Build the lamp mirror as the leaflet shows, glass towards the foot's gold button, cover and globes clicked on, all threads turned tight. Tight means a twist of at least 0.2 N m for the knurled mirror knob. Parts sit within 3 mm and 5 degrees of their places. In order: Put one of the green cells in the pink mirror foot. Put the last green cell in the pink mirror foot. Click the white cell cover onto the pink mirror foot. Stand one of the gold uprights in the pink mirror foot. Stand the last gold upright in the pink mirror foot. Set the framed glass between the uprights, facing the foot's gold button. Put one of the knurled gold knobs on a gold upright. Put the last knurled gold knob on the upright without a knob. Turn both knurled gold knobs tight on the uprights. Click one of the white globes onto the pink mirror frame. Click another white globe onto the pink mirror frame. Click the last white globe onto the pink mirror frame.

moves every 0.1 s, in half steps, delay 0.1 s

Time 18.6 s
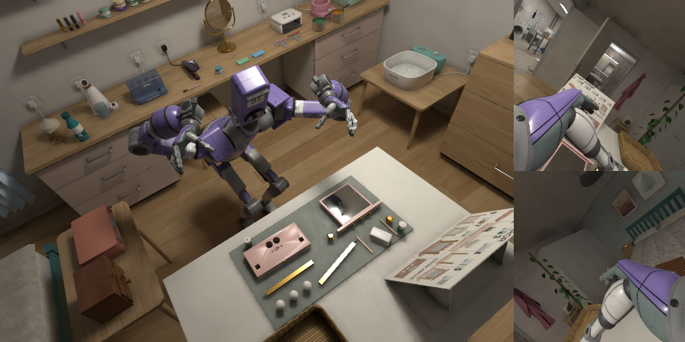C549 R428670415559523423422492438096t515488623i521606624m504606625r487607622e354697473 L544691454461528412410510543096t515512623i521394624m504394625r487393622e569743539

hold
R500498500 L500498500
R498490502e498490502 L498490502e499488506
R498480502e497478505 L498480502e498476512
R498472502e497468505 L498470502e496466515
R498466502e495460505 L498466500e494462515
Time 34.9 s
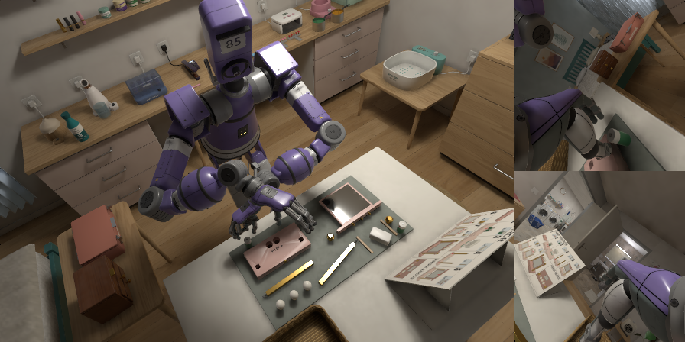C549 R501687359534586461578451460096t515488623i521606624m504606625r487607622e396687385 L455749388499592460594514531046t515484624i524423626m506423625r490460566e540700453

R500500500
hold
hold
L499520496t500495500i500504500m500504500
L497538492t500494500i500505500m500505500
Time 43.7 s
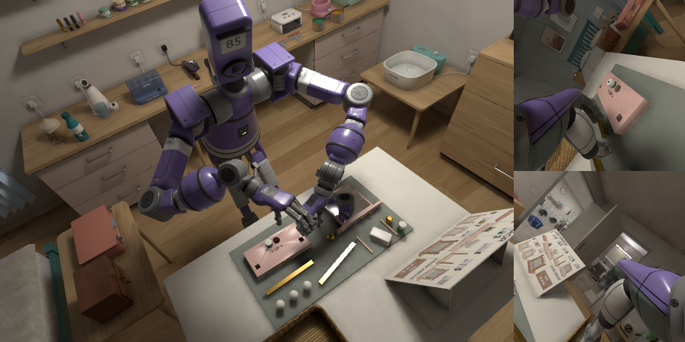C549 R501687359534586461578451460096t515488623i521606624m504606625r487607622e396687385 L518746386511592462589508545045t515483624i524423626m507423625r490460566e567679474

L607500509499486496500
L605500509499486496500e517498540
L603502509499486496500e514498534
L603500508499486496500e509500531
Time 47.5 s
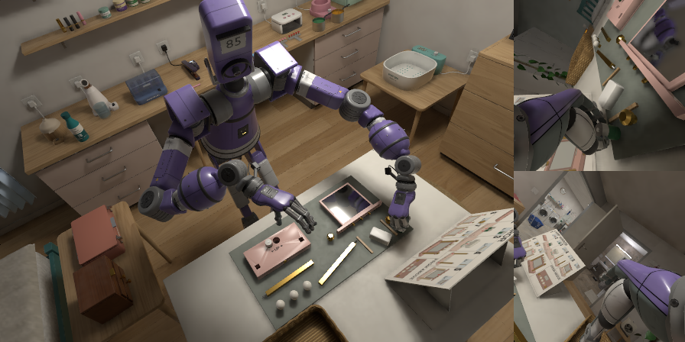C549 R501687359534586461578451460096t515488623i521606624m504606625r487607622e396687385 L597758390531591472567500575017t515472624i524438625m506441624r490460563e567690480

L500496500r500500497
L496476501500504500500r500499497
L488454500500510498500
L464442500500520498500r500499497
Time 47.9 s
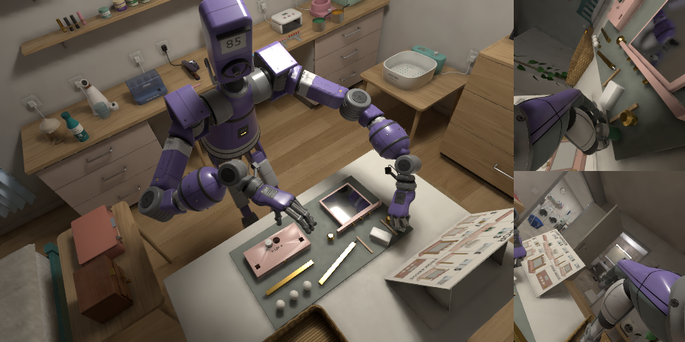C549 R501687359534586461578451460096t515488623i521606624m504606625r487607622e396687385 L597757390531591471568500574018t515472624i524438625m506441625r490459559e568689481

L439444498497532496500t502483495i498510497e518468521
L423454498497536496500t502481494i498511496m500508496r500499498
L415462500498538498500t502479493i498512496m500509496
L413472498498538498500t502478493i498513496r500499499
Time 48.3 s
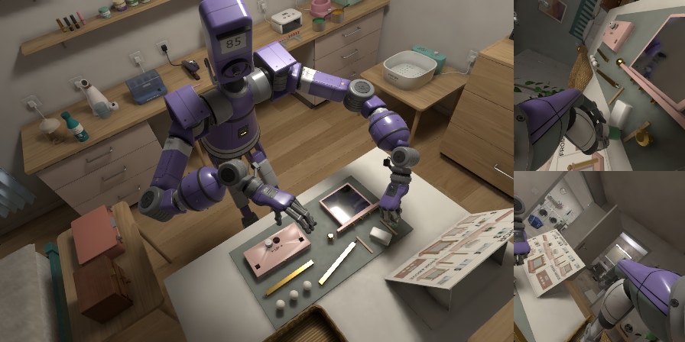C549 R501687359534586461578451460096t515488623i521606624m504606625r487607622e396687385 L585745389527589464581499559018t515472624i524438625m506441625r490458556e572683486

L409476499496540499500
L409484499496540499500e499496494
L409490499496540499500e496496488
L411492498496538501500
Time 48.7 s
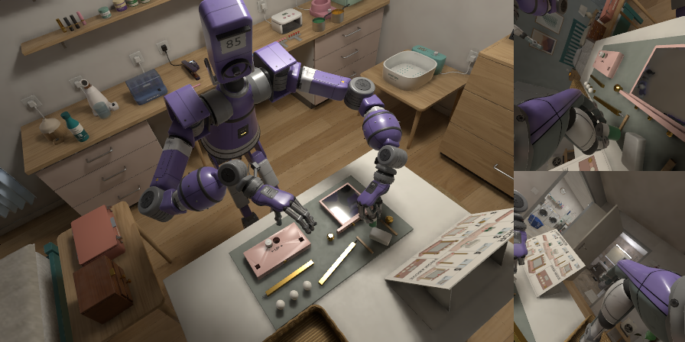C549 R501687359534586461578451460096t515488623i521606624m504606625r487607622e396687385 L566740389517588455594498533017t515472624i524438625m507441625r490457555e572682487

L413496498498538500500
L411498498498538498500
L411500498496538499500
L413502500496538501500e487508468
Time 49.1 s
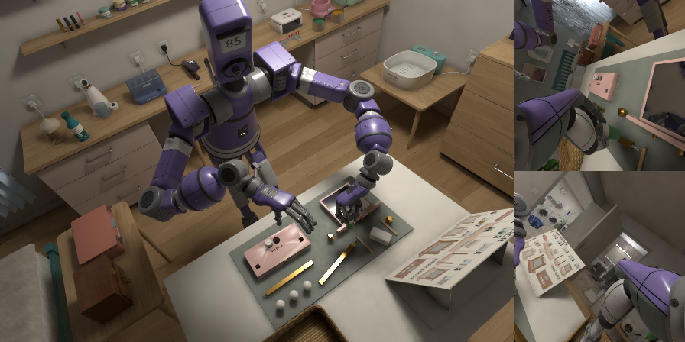C549 R501687359534586461578451460096t515488623i521606624m504606625r487607622e396687385 L546739388504586450600498505017t515472624i524438625m507441625r490457555e570683482

L413504500496540501500e482508462
L415504498496540501500e477508459
L414504496496538503500e474510456
L415508498496538503500
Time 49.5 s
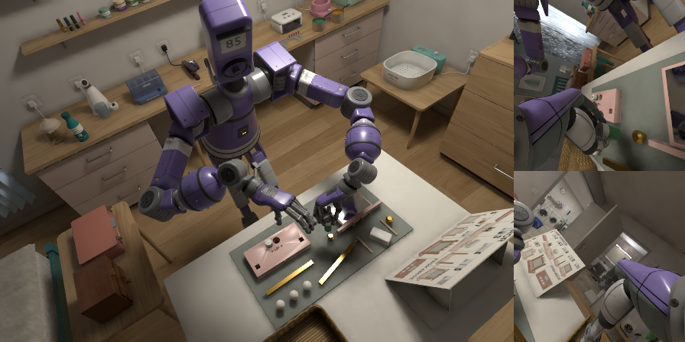C549 R501687359534586461578451460096t515488623i521606624m504606625r487607622e396686385 L527739388490585448597498477017t515472624i524438625m507441625r490457555e566685475

L416508497496540501500
L416506495496540501500t503478493i497513495
L418506495498538502500
L418508495498538502500e453506447
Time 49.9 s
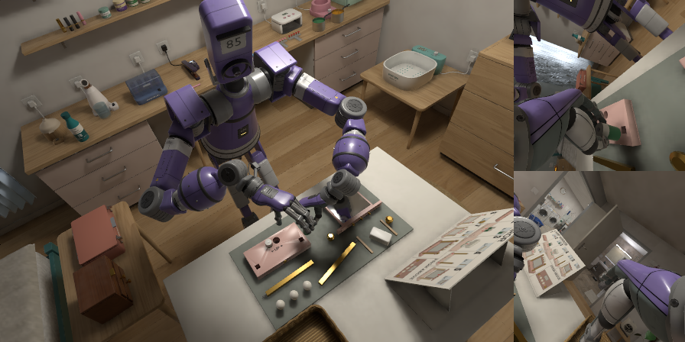C549 R501687359534586461578451460096t515488623i521606624m504606625r487607622e396687385 L508741387474583451587498450017t515472624i524438625m507441625r490457555e559688465

L422510495496538503500e449504448
L424512494496536503500
L430516495498534500500
L451524498498526500500t502484496i498510497m499505499
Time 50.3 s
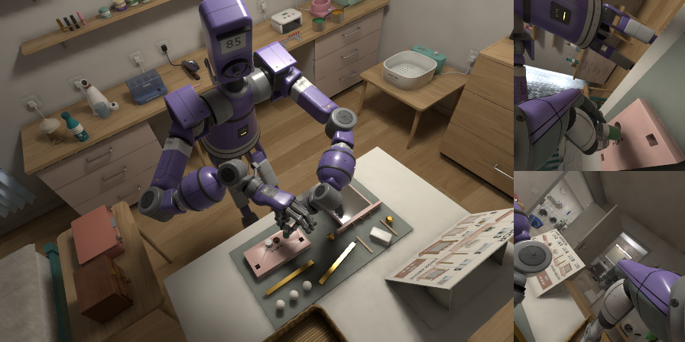C549 R501687359534586461578451460096t515488623i521606624m504606625r487607622e396687385 L491743387460582459570498428017t515472624i523438625m507442624r490457555e548690454

L473528498498516500500
L492520499m500505498
L498508500500502500500t502485496
hold
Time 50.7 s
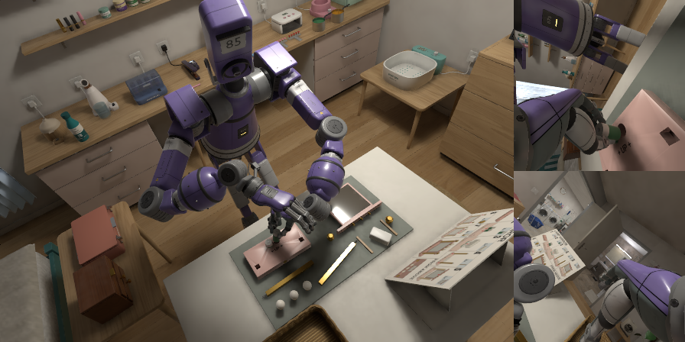C549 R501687359534586461578451460096t515488623i521606624m504606625r487607622e396687385 L483748386454581463559497420018t515472624i523437626m506441625r490457555e540692449

hold
hold
L500500500504500499500
L500504498510502496500
L498508498511502494500
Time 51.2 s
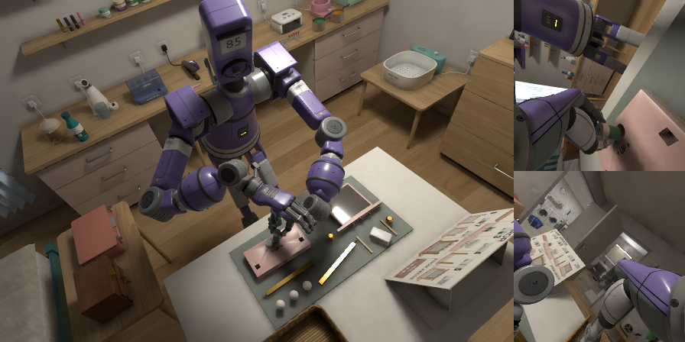C549 R501687359534586461578451460096t515488623i521606624m504606625r487607622e396687385 L483748386454582465559498419018t516472624i523438626m507441625r490457555e540693449

L498510500
L500510500
L503508504
L505502503
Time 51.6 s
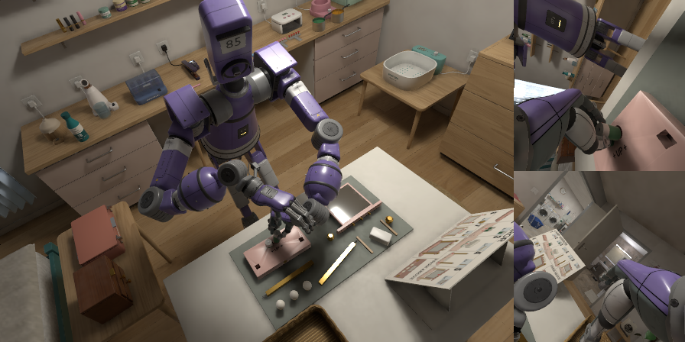C549 R501687359534586461578451460096t515488623i521606624m504606625r487607622e396687385 L483750386456584469558501419018t516472624i523438626m507441625r490457555e537693447

L505500503t501483495i499511496
L504500501502500498500t501481494i499513495m499507497
L500502500505500493500t501479493i498514495m499508496
L495504497508500489500t502478493
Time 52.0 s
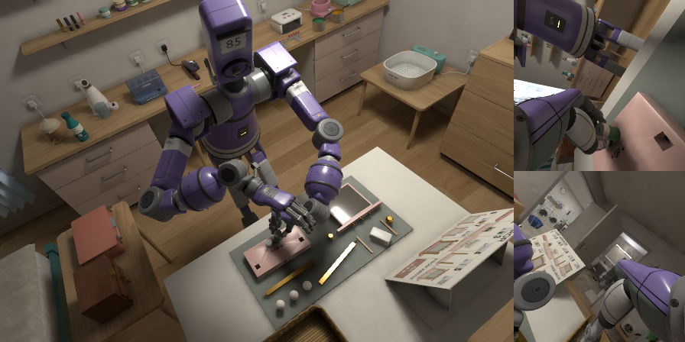C549 R501687359534586461578451460096t515488623i521606624m504606625r487607622e396687385 L484751387457585469558501419017t515472624i524438625m506441625r490457555e537693447

L493506495512500488500
L493508493512500488500
L493508493508500489500
L495510495507500491500
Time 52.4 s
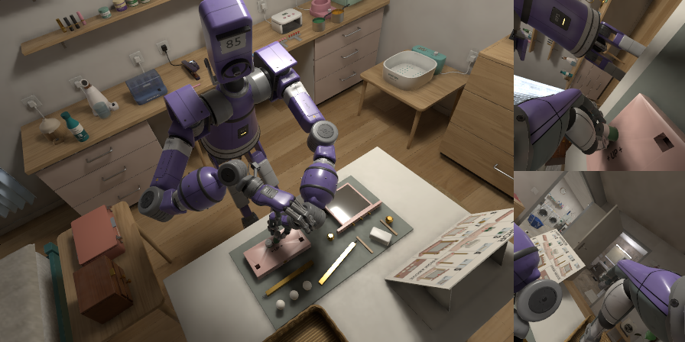C549 R501687359534586461578451460096t515488623i521606624m504606625r487607622e396687385 L483752386463590476558502419017t514472624i523438625m506442625r490457555e531691443

L497510496507500493500
L497510496505500493500
L497512496
L500512498
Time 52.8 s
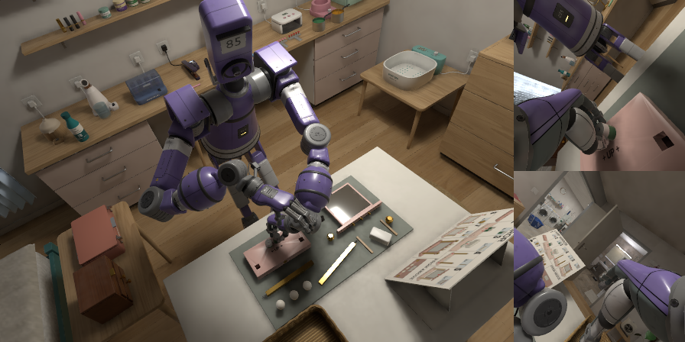C549 R501687359534586461578451460096t515488623i521606624m504606625r487607622e396687385 L482754386469593480558503419017t514472624i523438625m506442625r490457555e525691441

L500512500
L500510500
L502508500
L502504500
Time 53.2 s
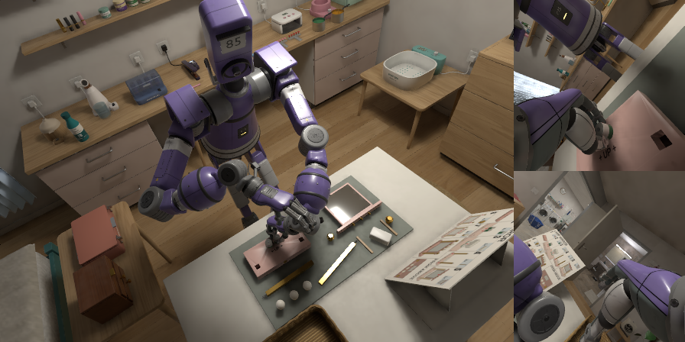C549 R501687359534586461578451460096t515488623i521606624m504606625r487607622e396687385 L482757386469593480558502419017t514472624i523438625m506442625r490457555e524692440

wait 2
Lt503484496i498510497m500505498
Lt501495499i500503499m500502499
Lt500501500i500499500m500499500
Lt500501500i500499500m500499500
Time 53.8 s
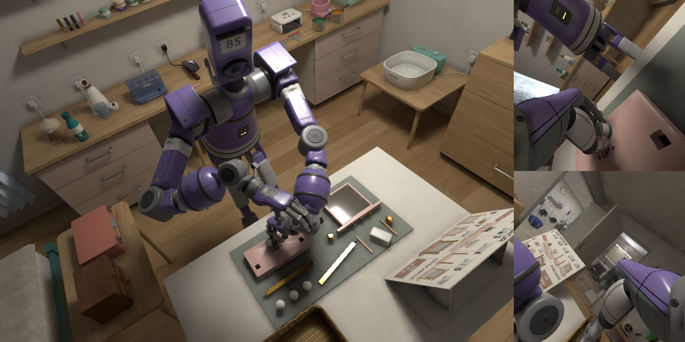C549 R501687359534586461578451460096t515488623i521606624m504606625r487607622e396687385 L482757386469593480558502419019t514472624i524437625m506441625r490457555e523692440

Lt500502500i500499500m500498500
Lt500502500i500498500m500498500
Lt500505500i500495500m500493500r500501502
Lt501503500m500491500r500501505
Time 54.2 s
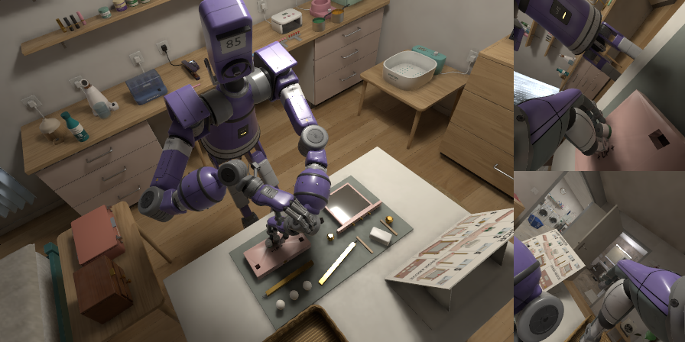C549 R501687359534586461578451460096t515488623i521606624m504606625r487607622e396687385 L482757386469593480559502419024t514475624i524434626m506437625r490457555e524692440

Lt501501500m500494500r500501506
Lr500501505
Lr500501505
Lr500501504
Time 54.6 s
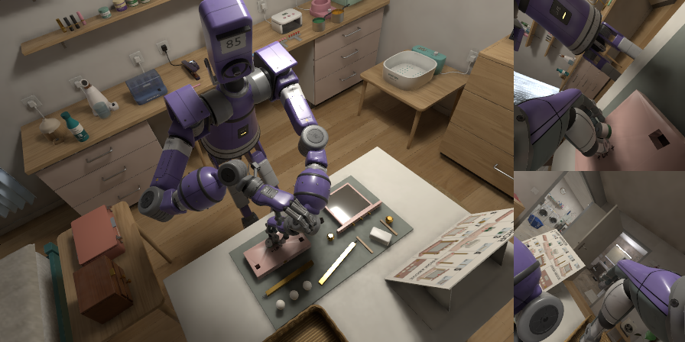C549 R501687359534586461578451460096t515488623i521606624m504606625r487607622e396687385 L482757386469593480559502419031t515477624i524431626m506430625r490459562e524692440

hold
Lm501500500
Lr500500501
R496496501 L500496500t500503500i500496500m500497500
R483484505498502502500 L504476501500498500500t500508500i500491500m500491500e523484502
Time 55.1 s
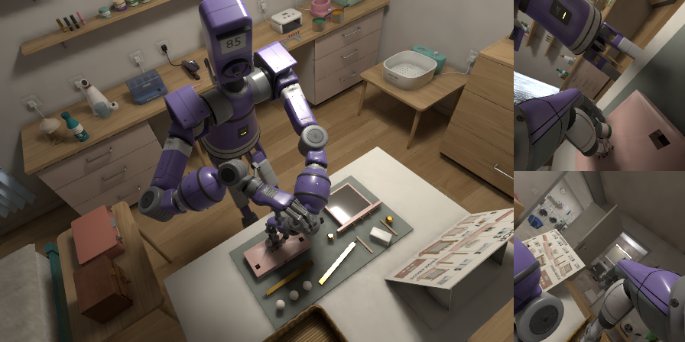C549 R501687359534586461578451460096t515488623i521606624m504606625r487607622e396687385 L482757386469593480558502419032t515477624i524430626m507430625r490460566e524692440

R467468507499504504500 L509458505498494502500t500512500i500487500m500487500e548476510
R451456512499504506500 L514460510494484503500e571484527
R442450516501502506500 L520470513491472506500e584494545
R437448514501500506500 L529482516489468508500e586500555
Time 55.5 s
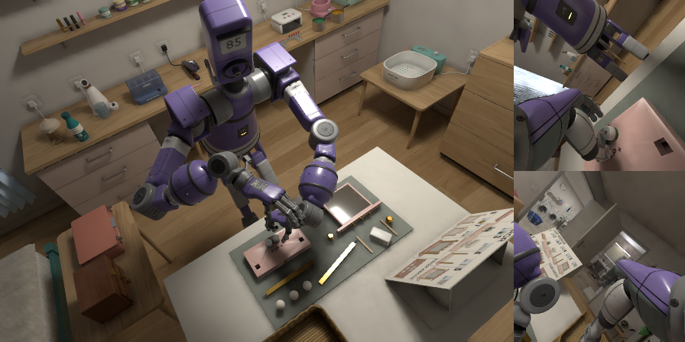C549 R493680361530586459578453459096t515488623i521606624m504606625r487607622e392683385 L484750387470592475565501424056t515488624i524417626m507417625r490460566e533689443

R441452512499500506500 L535488519489466506500
R453462508499500506500 L539496518489464506500
R470472505 L541498514488464504500
R484484503 L545502513488464504500
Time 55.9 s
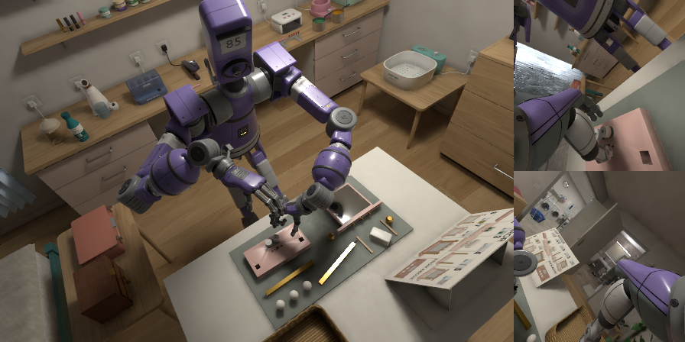C549 R482671363527587459580456459096t515488623i521606624m504606625r487607622e383675388 L492748390475588460583498444057t515489624i524417626m507417625r490460566e550689455

L544502511488464502500
L546506511490464502500
L548508508492464499500e537494553
L550508506492464499500e532490549
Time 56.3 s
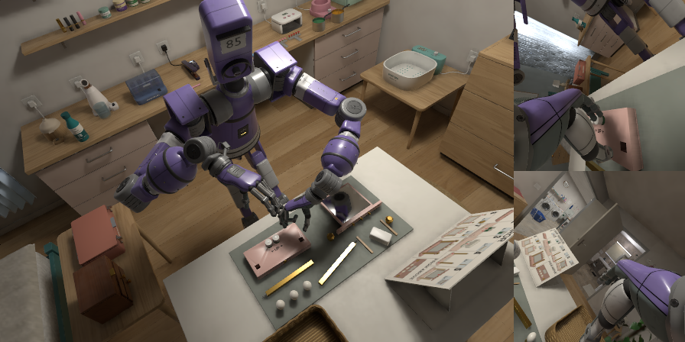C549 R480669363527587459580456459096t515488623i521606624m504606625r487607622e382674388 L502748391487584448595495468057t515489624i524417626m507417625r490460566e561690468

L549506504492464499500e527488544
L551510504494464499500
L555508503496462499500
L557508501498462498500
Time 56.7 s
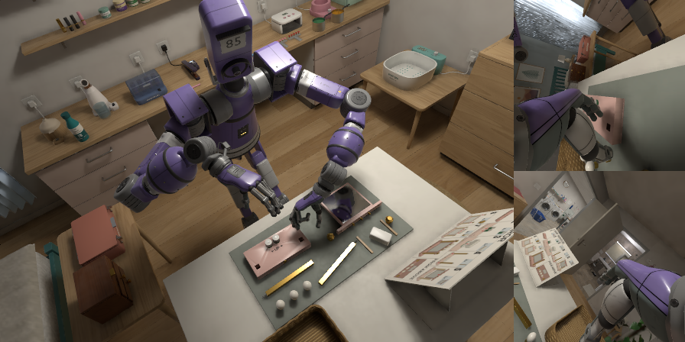C549 R480669363527587459580456459096t515488623i521606624m504606625r487607622e382674388 L514750392503582442600493495057t515489624i524417626m507417625r490460566e567688478

L557508499500464498500
L558508497500464498500
L562506496502462500500
L566506495504462501500
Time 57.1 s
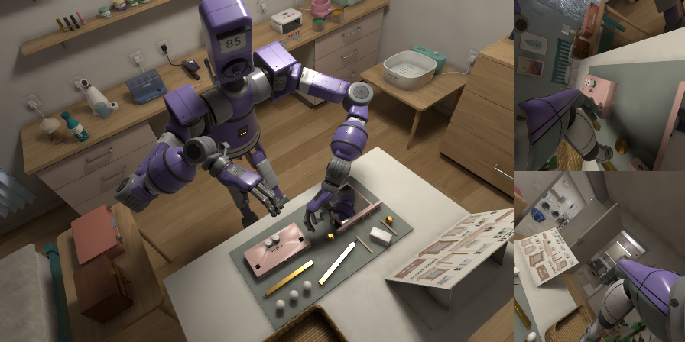C549 R480669363527587459580456459096t515488623i521606624m504606625r487607622e382674388 L527752392519581445597492522057t515489624i524417626m507417625r490460566e570685484

L568504493506462501500
L567504491507464503500e505492505
L573502488509464505500
L573500488510464509500
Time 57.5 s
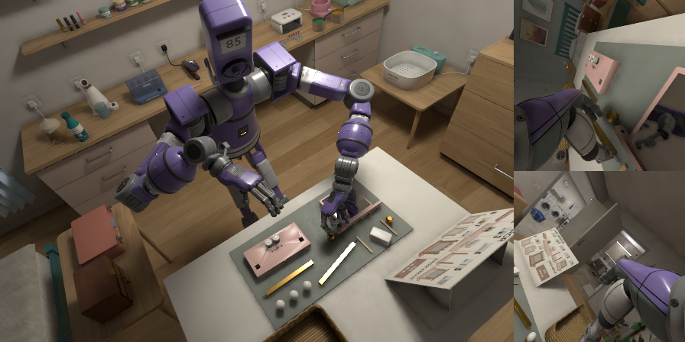C549 R480670363527587459580456459096t515488623i521606624m504606625r487607622e382674388 L542753390531584456588492547057t515489624i524417626m507417625r490460566e572684487

L573496486510466511500
L577496485512466514500
L578494483513468516500
L576492481513470518500
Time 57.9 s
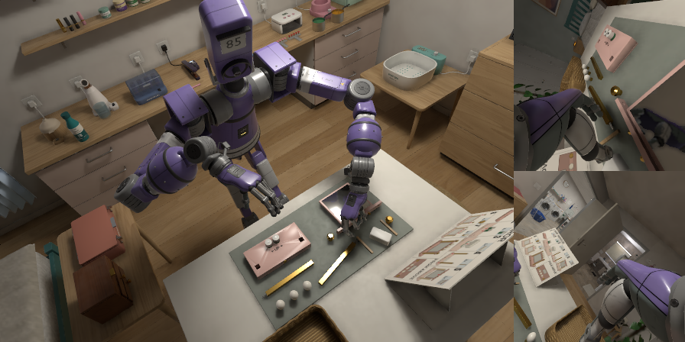C549 R480669363527587459580456459096t515488623i521606624m504606625r487607622e382674388 L558752388532590472574495567057t515489624i524417626m507417625r490460566e572683486

L576494481513472520500
L570496480512476522500
L558504484509482521500
L539518490507488515500
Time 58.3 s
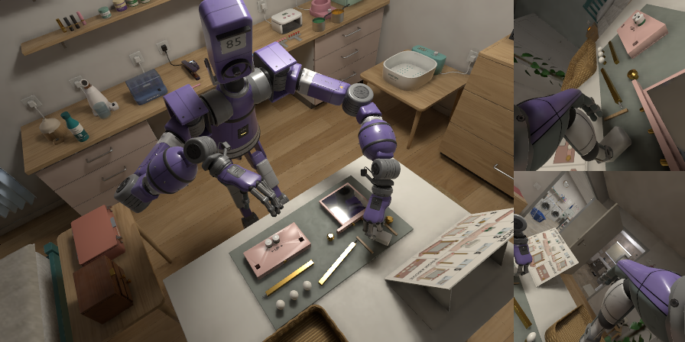C549 R480669363527587459580456459096t515488623i521606624m504606625r487607622e382674388 L573751385522596485560498580057t515489624i524417626m507417625r490460566e569684480

L519528495503492508500
L506520497
R500500500
hold
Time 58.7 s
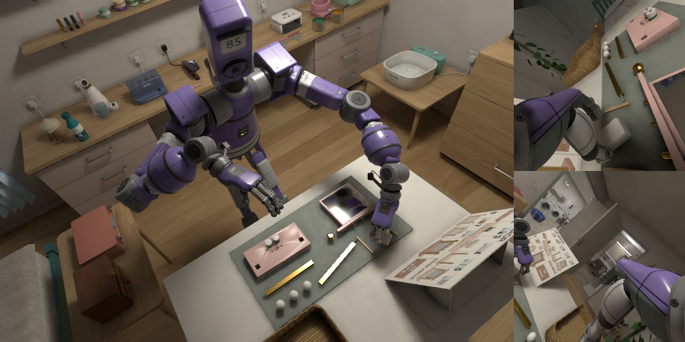C549 R480669363527587459580456459096t515488623i521606624m504606625r487607622e382674388 L576756384517598489556500583057t515489624i524417626m507417625r490460566e566688476

L502500500500500500500
hold
L500500500
hold
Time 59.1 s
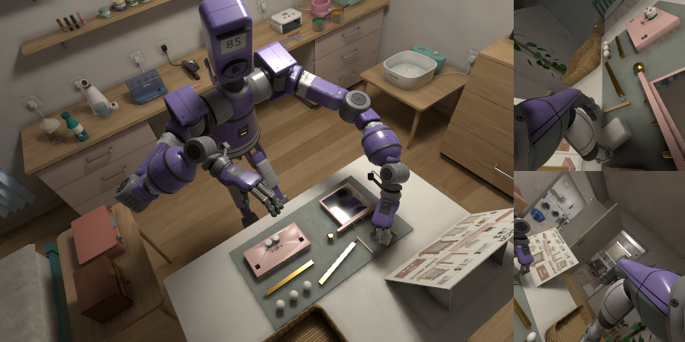C549 R480669363527587459580456459096t515488623i521606624m504606625r487607622e382674388 L576756384517598489556500583057t515489624i524417626m507417625r490460566e566688476

hold
L502518502t500495500i500503500m500503500
L502536502t500494500i500505500m500505500
L502540500t500494500m500505500
L502532500t500496500i500505500m500505500
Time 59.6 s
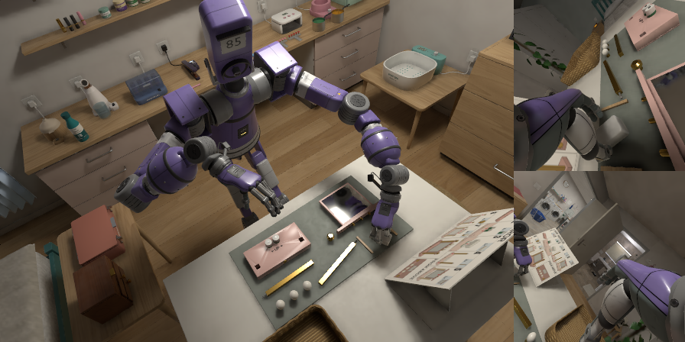C549 R480669363527587459580456459096t515488623i521606624m504606625r487607622e382674388 L577759384517598489556500583051t515485624i524419626m506419625r490460566e565690475

L502518500t500496500i500505500m500505500
Li500506500m500505500
Lt500497500i500506500m500505500
Lt500496500i500506500m500505500
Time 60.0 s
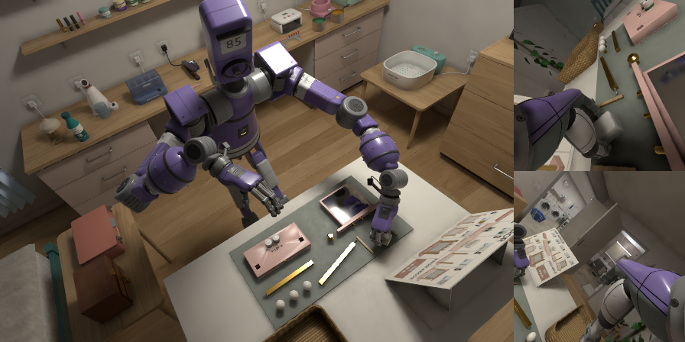C549 R480669363527587459580456459096t515488623i521606624m504606625r487607622e382674388 L577763384517598489556500583040t515481624i524426626m506426625r490460566e563693473

Lt500496500i500506500m500505500
Lt501500500i500502500m500501500
Lt501491498i499505498m500503498r500500499
Lt502482496i499508497m500507497r500500497
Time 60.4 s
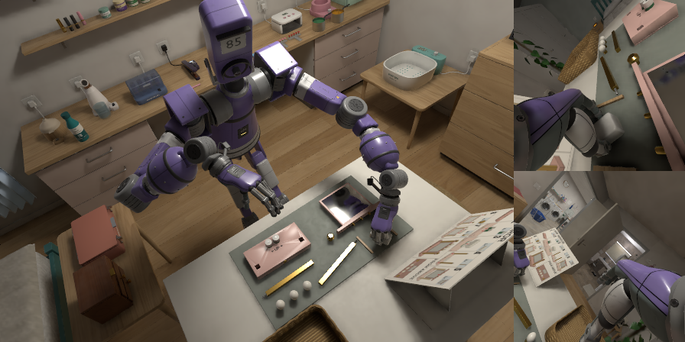C549 R480669363527587459580456459096t515488623i521606624m504606625r487607622e382674388 L577763384517598489556500583035t515480625i524430626m506430626r490460566e563693473

Lt502476494i499511497m499510497
Li499512497m499510497r500500497
Lt502477494r500500497
hold
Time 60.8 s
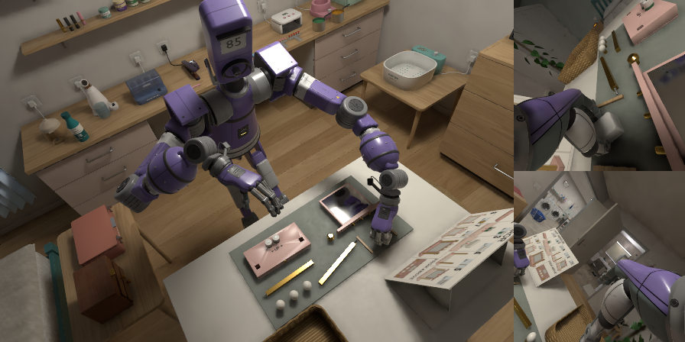C549 R480669363527587459580456459096t515488623i521606624m504606625r487607622e382674388 L577763384517598489556500583033t515478624i524431625m506430625r490460563e563693474

Lr500500497
hold
L498496500r500499497
L494478499500498500500e511478506
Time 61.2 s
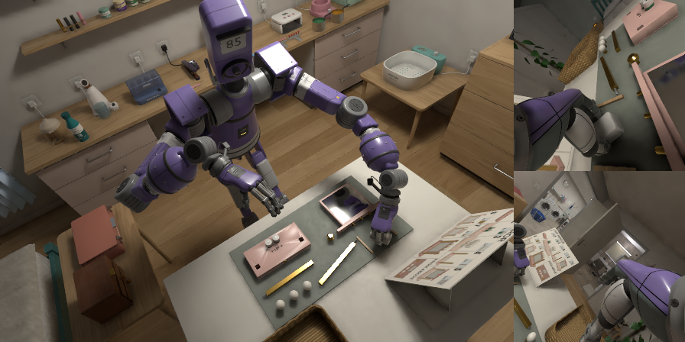C549 R480669363527587459580456459096t515488623i521606624m504606625r487607622e382674388 L577763384517598489556500583033t515478624i524431625m506430625r490459559e563693474

L485458496500494500500
L456450493502486502500r500499498
L426460492505478503500
L407466489504474501500
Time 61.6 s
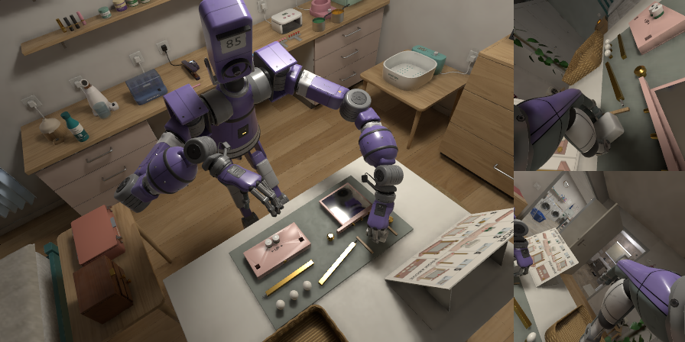C549 R480670363527587459580456459096t515488623i521606624m504606625r487607622e382674388 L571755383517598491550499586033t515478624i524431625m506430625r490458556e566687476

L401476490505472503500
L397482491503470504500
L393484493503470504500
L398488494502470502500
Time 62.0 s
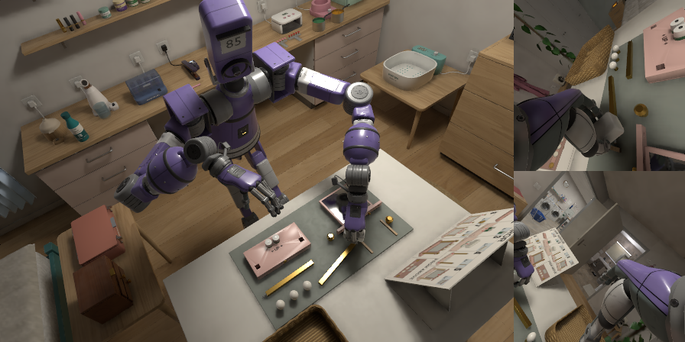C549 R480670363527587459580456459096t515488623i521606624m504606625r487607622e382674388 L549750381518598497532497595033t515478624i524431625m506430625r490458556e567678474

L396490495500468502500e475504461
L394490497500466502500e470510454
L396490499500466500500e464514451
L395492501500466500500e454518445
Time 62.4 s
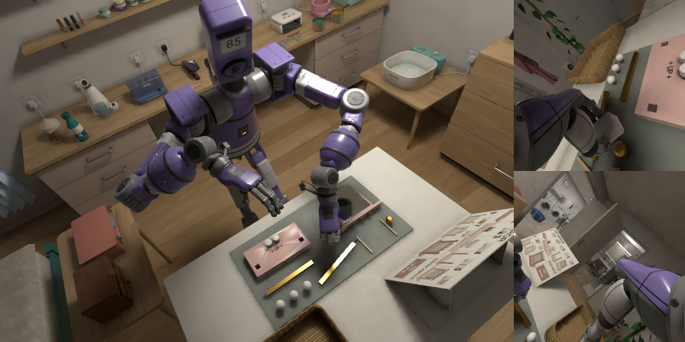C549 R480670363527587459580456459096t515488623i521606624m504606625r487607622e382674388 L527748381517599502509497600033t515478624i524431625m506430625r490458556e563679466

L399488500498466500500e446516444
L397492505500466498500e435516440
L395488505500466498500e425514437
L398488507500464498500e419514438
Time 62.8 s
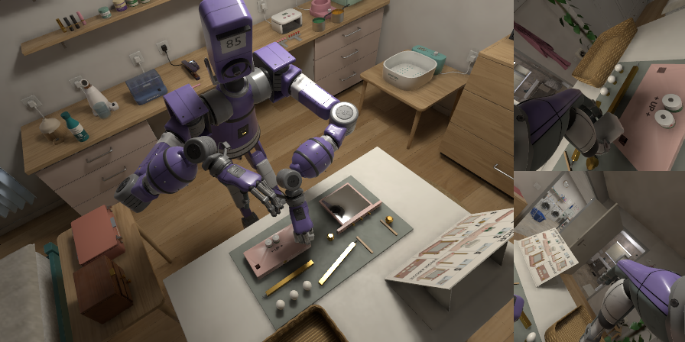C549 R480669363527587459580456459096t515488623i521606624m504606625r487607622e382674388 L505746382517598505484498599033t515478624i524431625m506430625r490458556e551682454

L400488506497464496500e409518442
L404492508499466494500e401534453
L416496508499468494500e405538467
L442512505499476496500e426540484
